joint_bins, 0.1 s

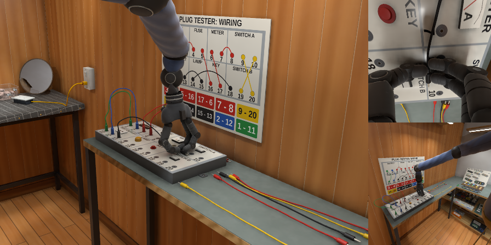R joints 75 12 -107 66 -70 -14 142, 858 -51 44, 7 -14 -99, 100 6 6, 2, tips 0 -15 159, 15 6 159, -15 12 160. Torso joints 930. Base. Camera 244 -1148 546, 47 83 -30, 87 -49 1

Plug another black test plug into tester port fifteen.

128 128 128 128 128 128 128 2 128 129 127 128 131 128 128 128 128 128 128 128 128
